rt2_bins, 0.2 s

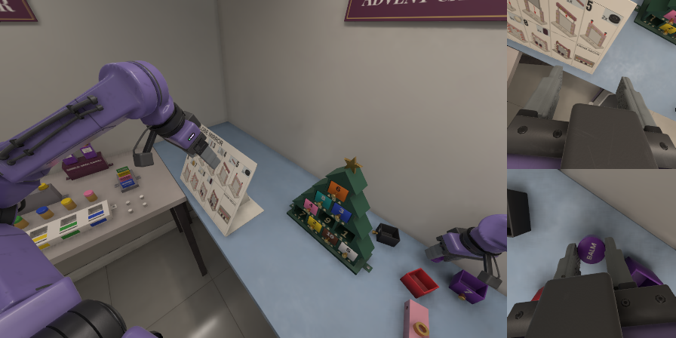R 609 -395 900, 24 5 -97, 21 -98 0, 35. L 439 299 1199, 45 -12 -88, -25 -97 0, 72. Base. Camera 130 33 1468, 72 30 -62, 38 -93 0

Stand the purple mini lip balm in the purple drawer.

0 119 119 143 128 128 100 169 128 128 128 128 128 128 59 128 128 128
